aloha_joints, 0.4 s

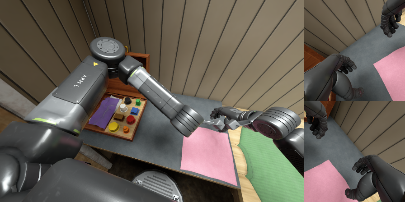R joints 34 52 -34 127 50 -78 28, 414 -193 971, 1 3 -100, 90 43 3, 54, tips 15 12 125, 21 81 126, 4 82 125, -12 82 121, -27 84 109. L joints 99 9 -109 121 55 -90 125, 364 -24 971, 2 -1 -100, -99 -13 -2, 54, tips 15 -12 124, 21 -81 126, 4 -81 126, -12 -82 122, -28 -83 110. Torso joints 342. Base. Head 18 48. Camera 72 22 1432, 63 21 -75, 31 -95 -1
[1.732, 0.154, -1.902, 2.113, 0.959, -1.577, 2.178, 0.56, 0.015, -0.012, 0.124, 0.021, -0.081, 0.126, 0.004, -0.081, 0.126, -0.012, -0.082, 0.122, -0.028, -0.083, 0.110, 0.596, 0.909, -0.597, 2.218, 0.880, -1.353, 0.483, 0.56, 0.015, 0.012, 0.125, 0.021, 0.081, 0.126, 0.004, 0.082, 0.125, -0.012, 0.082, 0.121, -0.027, 0.084, 0.109, 0.342, 0.000, 0.000, 0.000, 0.316, 0.839]

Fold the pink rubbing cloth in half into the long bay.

[1.732, 0.156, -1.902, 2.115, 0.958, -1.577, 2.178, 0.56, 0.015, -0.013, 0.124, 0.021, -0.081, 0.126, 0.004, -0.081, 0.125, -0.012, -0.082, 0.122, -0.027, -0.083, 0.110, 0.598, 0.907, -0.598, 2.218, 0.879, -1.356, 0.484, 0.56, 0.015, 0.012, 0.125, 0.021, 0.081, 0.126, 0.004, 0.082, 0.125, -0.012, 0.081, 0.121, -0.028, 0.083, 0.109, 0.342, -0.007, 0.000, -0.160, 0.316, 0.839]
